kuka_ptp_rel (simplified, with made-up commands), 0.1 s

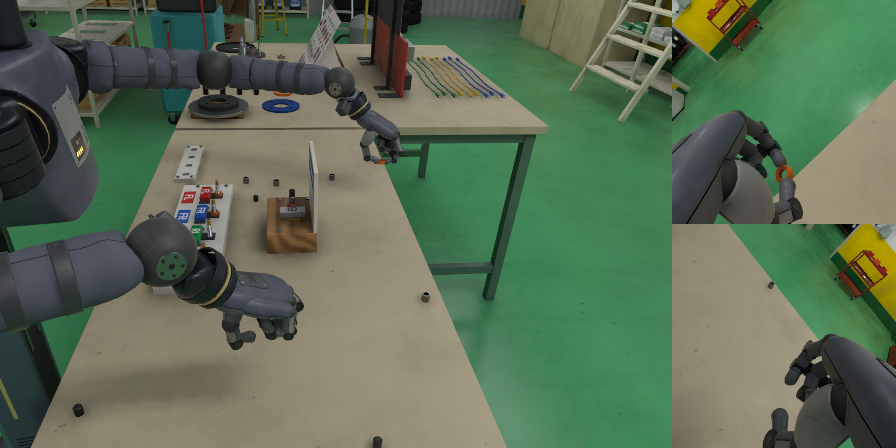R joints 95 107 -99 126 82 -48 6, 399 -419 124, 6 1 -100, 96 26 6, 15, tips 17 26 106, 17 68 108, 7 44 74, -10 40 66, -21 39 59. L joints 81 23 -80 55 71 -51 13, 756 141 98, 5 -2 -100, -93 35 -6, 6, tips 18 -32 107, 18 -59 108, 7 -45 62, -10 -41 56, -22 -42 51. Torso joints 654. Base. Camera 352 -926 621, 23 82 -52, 97 -24 3

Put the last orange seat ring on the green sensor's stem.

R: PTP_REL {A1 0.03, A2 0.32, A3 0.07, A4 0.21, A5 0.08, A6 -0.01, A7 -0.14}
R: GRIP(14.3)
L: PTP_REL {A1 0.06, A2 0.32, A3 -0.06, A4 0.71, A5 -0.23, A6 -0.09, A7 0.48}
L: GRIP(0.0)
SET_base({forward -2.1, left 0.0, turn_left -0.01})
